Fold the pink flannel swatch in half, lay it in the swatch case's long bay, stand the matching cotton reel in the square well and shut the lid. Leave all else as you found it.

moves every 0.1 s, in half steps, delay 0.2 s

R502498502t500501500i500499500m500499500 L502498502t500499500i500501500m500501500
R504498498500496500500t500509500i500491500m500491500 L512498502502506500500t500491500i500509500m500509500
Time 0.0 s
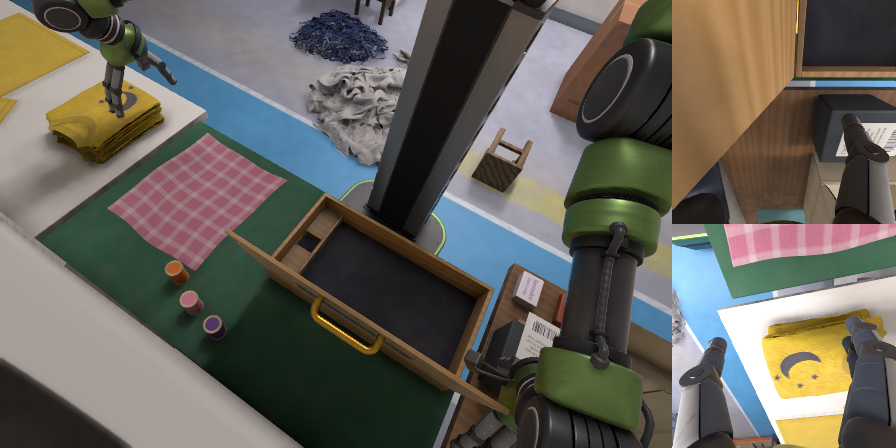C557 R403637420500600500438500421126t500425646i512574647m488574647e471559435 L568637261500600500562500579126t500575645i512426647m488426647e586549323

R508496494500488500500t500512500i500488500m500488500 L528496502504516502500t500488500i500512500m500512500
R518492484500474500500t500511500i500489500m500489500 L552494503506536502500t500489500i500511500m500511500
R528488474500458500500t500510499i500490499m500490499 L574494509510556504500t500489500i500511500m500511500
R540482464500444502500t500511500i500489500m500489500 L580492519510572506500t500489500i500511500m500511500
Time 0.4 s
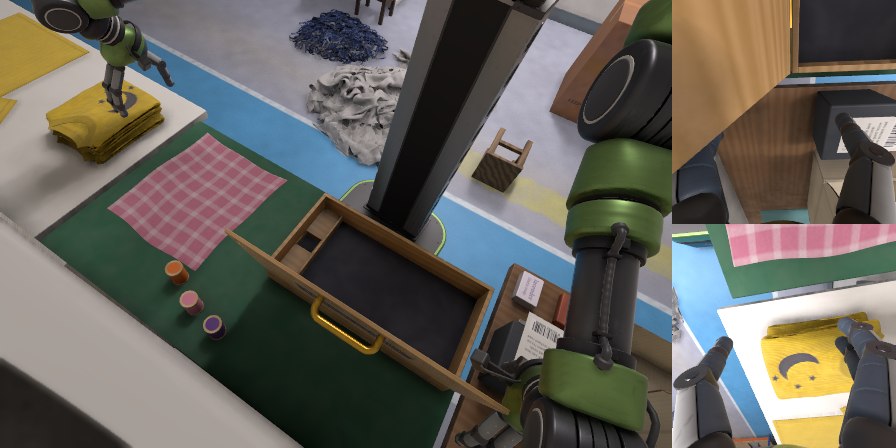C557 R404637419500600500444500417109t500436646i512562647m488562647e473560434 L572637261499600502569499573110t500564646i512437647m488437647e587550324

R550480455500434502500t500511500i500489500m500489500 L574490531508578506500t500489500i500511500m500511500
R557480451500430500500t500512500i500488500m500488500 L553488545504578506500t500489500i500511500m500511500
R559482449500430500500t500511500i500489500m500489500 L533488556500576504500t500489500i500511500m500511500
R561484447500430500500t500511500i500489500m500489500 L511488562498572504500t500489500i500511500m500511500
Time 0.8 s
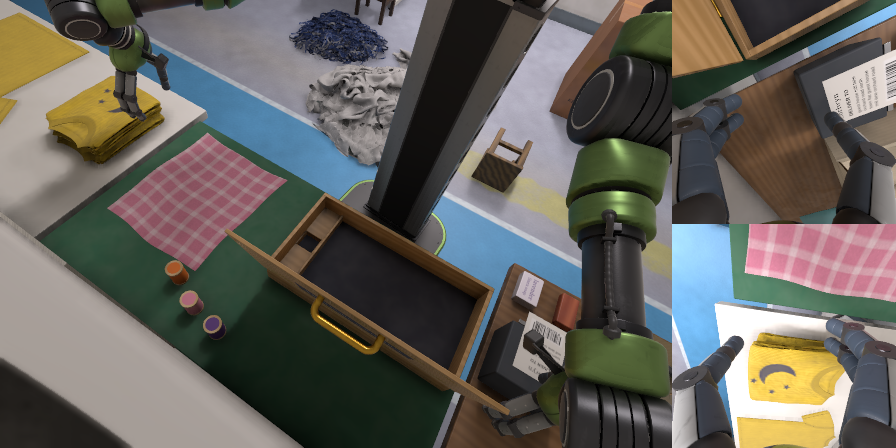C557 R411634411500600500478500402084t500449646i512550647m488550647e484566434 L585636265498600508593499535085t500552646i512449647m488449647e594561336

R561488445500428500500t500511500i500488500m500488500 L495488564496570504500t500489500i500512500m500512500
R565490443500428500500t500512500i500488500m500488500 L481488564496568504500t500489500i500512500m500512500
R567492443500428500500t500512500i500488500m500488500 L471488564496568504500t500488500i500512500m500512500
R567492441500430500500t500505499i500496499m500496499 L461488564494568504500t500496499i500503499m500503499
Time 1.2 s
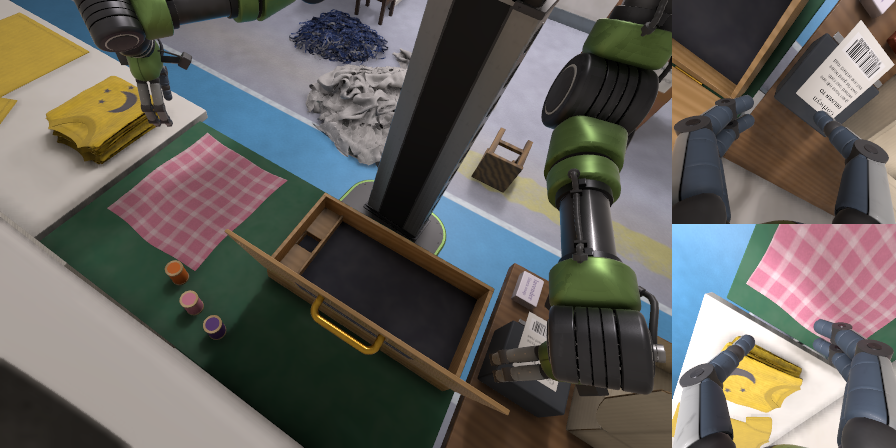C557 R422631401500600500522500402058t500462646i512537647m488537647e497571435 L585634276498600507600502492059t500539646i512463647m488463647e598570355

R567492441500430498500t500515497i500488498m500488498 L455488563494566504500t500485497i500511498m500511498
R569494441500430498500t500505499i500496499m500496499 L447490561494566502500t500496499i500503499m500503499
R569496441500428500500t500514497i500489498m500489498 L441490559496566502500t500486497i500511498m500511498
R569496441498428500500t500496501i500502501m500502501 L437492557496568502500t500503501i500499501m500499501
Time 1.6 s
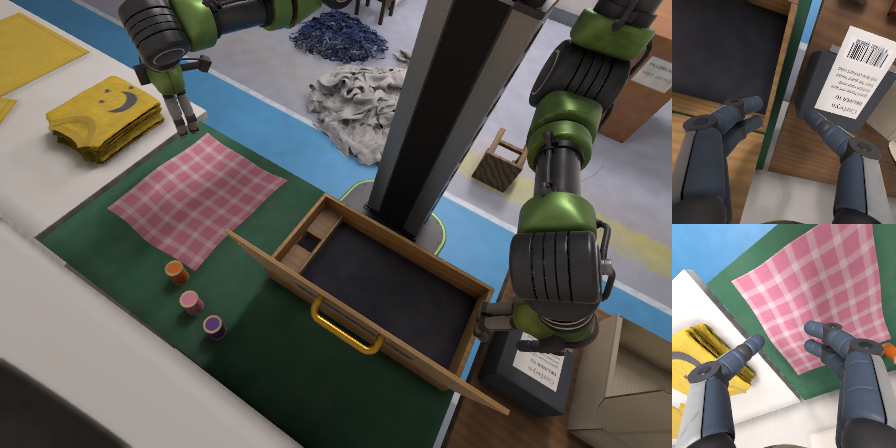C557 R436630389500600501565500424034t500475644i512526646m488526646e506573438 L576631288499600504586503448037t500526644i512472646m488472646e601574370

R567494441498428500500i500503501m500503501 L433492555498568502500
R567492441500428498500t500492502 L429492553498568502500
R567492441500428500500 L425490551498568502500
R567494441498428500500 L423492549498568504500
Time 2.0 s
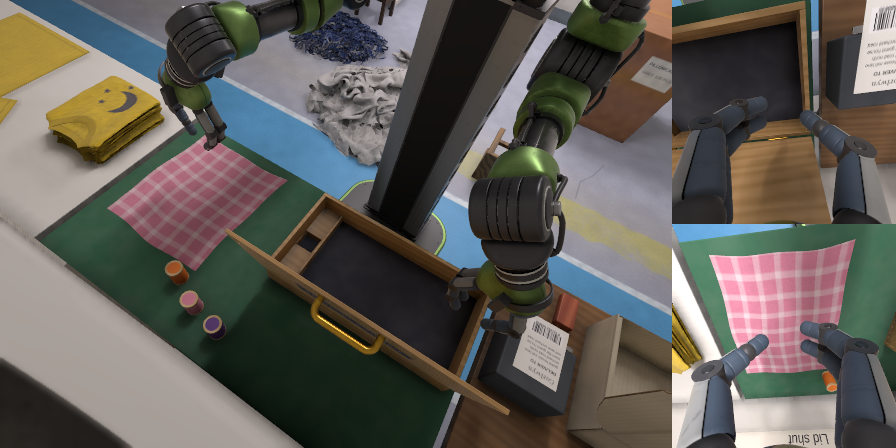C557 R446629380500600501589500455038t500472645i512527646m488527646e513575441 L565630297500600503561502421039t500528645i512472646m488472646e605576379

R567494441498430500500 L421492547498568504500
R565494443498430498500 L418492545498568502500
R563492443498430498500 L418492545498568502500
R563494445500428498500 L416492541498568502500
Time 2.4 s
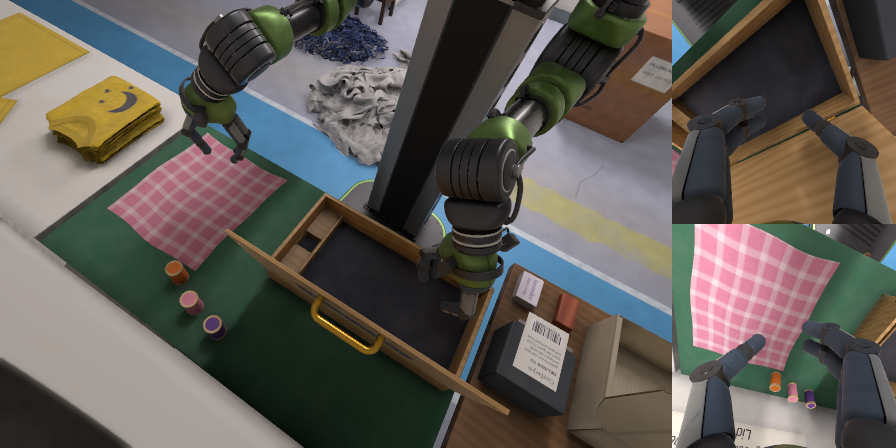C557 R458628369500600501600500497040t500471645i512528646m488528646e517575444 L551629305500600502523502403041t500529645i512472647m488472647e607576383

R561494445498428500500 L416492541500568502500
R561494445498428500500 L416490539500566502500
R559494449498430498500 L418490539500566502500
R555492451500432498500 L422492535500564502500
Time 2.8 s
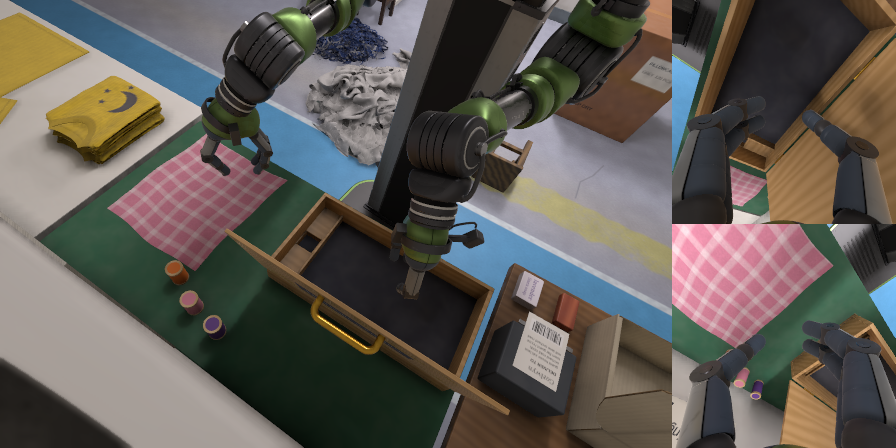C557 R469628359500600501591500541040t500471645i512528646m488528646e519576446 L536628312500600501482501402041t500529645i512472647m488472647e606576383

R550492455498436498500 L428494533500562500500
R540492466498448500500 L442494525500552500500
R528494476498462500500 L460494518500538502500
R518496488498478500500 L480496512500522502500
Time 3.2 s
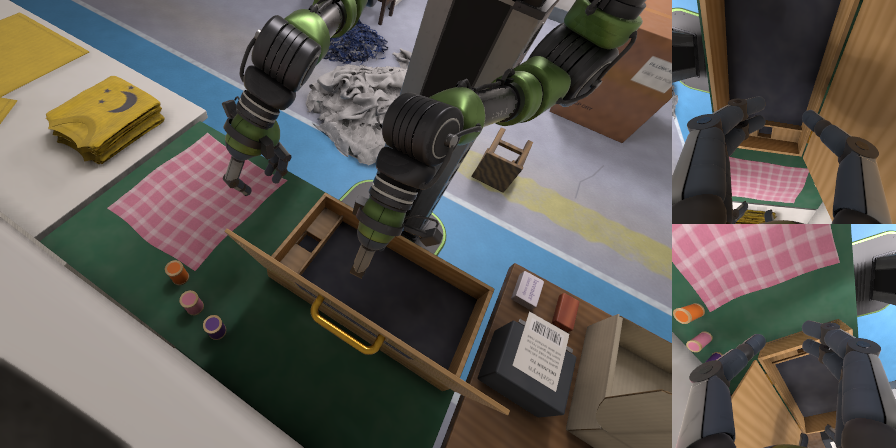C557 R478627351500600501569499572040t500471645i512528646m488528646e519575445 L523627317501600500447501415041t500529645i512472647m488472647e603576381

L492498506
hold
hold
hold
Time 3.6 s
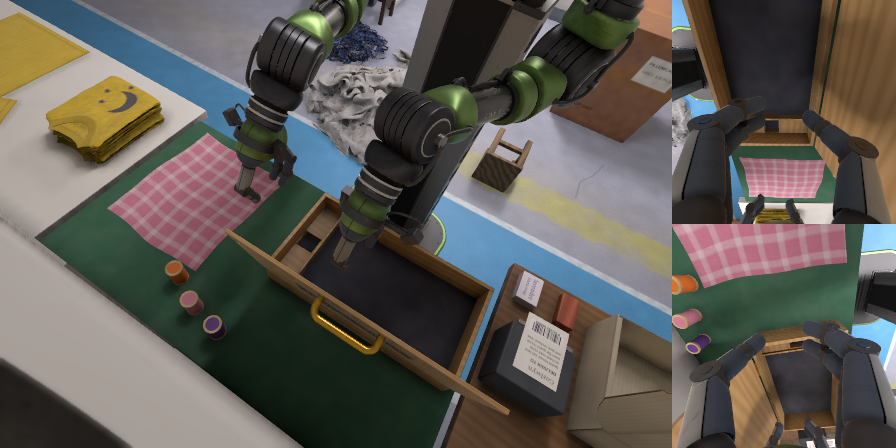C557 R480626349500600500561500579040t500471645i512528646m488528646e519575445 L520626319500600500438501421041t500529645i512472647m488472647e602575380

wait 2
L502498502
R502498504
hold
L502498502
hold
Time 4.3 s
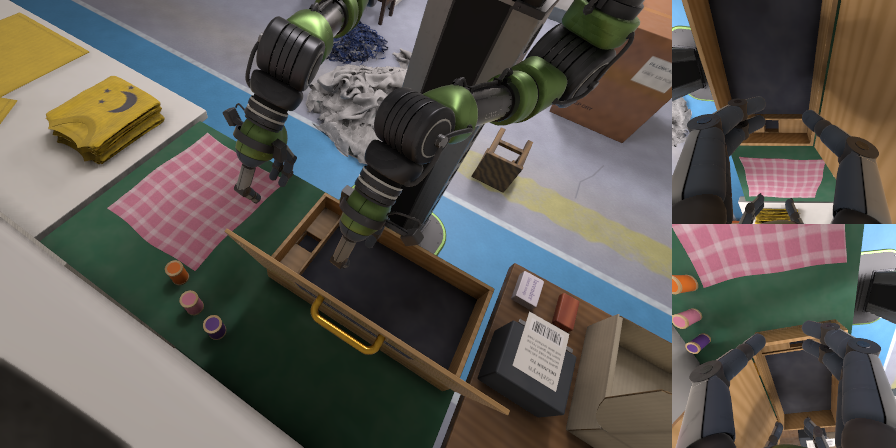C557 R480626349500600500562500579040t500471645i512528646m488528646e519575445 L520626318500600500439501421041t500529645i512472647m488472647e602576380

L502498502
hold
B500497500
B500490501
B501480503
B502470504
